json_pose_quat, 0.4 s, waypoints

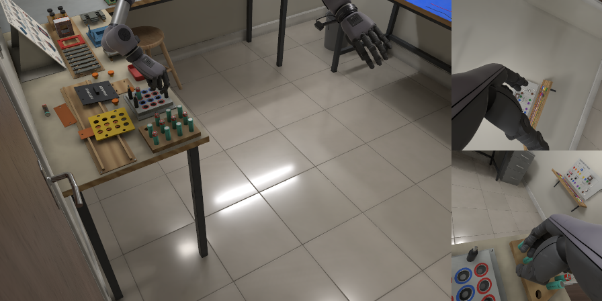R 295 -338 920, 0 0 -100, 30 95 0, 21, tips 15 29 124, 22 65 125, 5 65 125, -11 40 66, -27 38 60. L 480 332 1139, 34 53 -78, -92 2 -39, 96, tips 15 12 123, 26 -105 124, 5 -106 125, -16 -106 122, -40 -102 103. Base. Camera 1537 -61 1778, -73 -2 -69, -1 100 -2
{"right": {"position": [0.295, -0.338, 0.920], "rotation": [0.001, -0.150, -0.989, 0.002], "gripper": 0.021, "thumb": [0.015, 0.029, 0.124], "index": [0.022, 0.065, 0.125], "middle": [0.005, 0.065, 0.125], "ring": [-0.011, 0.040, 0.066], "little": [-0.027, 0.038, 0.060]}, "left": {"position": [0.480, 0.332, 1.139], "rotation": [0.328, -0.697, 0.635, 0.056], "gripper": 0.096, "thumb": [0.015, 0.012, 0.123], "index": [0.026, -0.105, 0.124], "middle": [0.005, -0.106, 0.125], "ring": [-0.016, -0.106, 0.122], "little": [-0.040, -0.102, 0.103]}, "base": [0.000, 0.000, 0.000]}

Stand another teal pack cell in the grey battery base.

{"right": {"position": [0.369, -0.243, 0.911], "rotation": [-0.001, -0.094, -0.996, 0.001], "little": [-0.027, 0.038, 0.059]}}
